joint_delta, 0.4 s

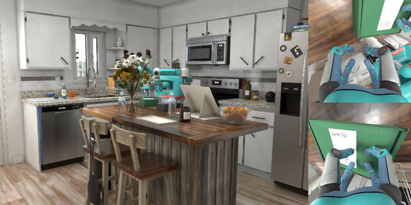R joints 131 33 -128 114 -60 19 57, 408 -31 1024, 16 33 -93, -91 -31 -27, 39, tips 0 -27 123, 25 0 123, 0 26 123, -27 0 123. L joints 94 55 -78 86 -54 94 -21, 444 185 1113, -33 -21 -92, 33 -94 10, 36, tips 0 25 123, 24 0 123, 0 -25 123, -25 0 123. Torso joints 489. Base. Camera 2560 2239 1340, -70 -70 -12, -71 71 0

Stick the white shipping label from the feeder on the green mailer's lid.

R425540559451507571375501t500500500i503500501m500500501r500500501 L500499500498500501500499t500499500i500500500m500500500r500500500 B500500500
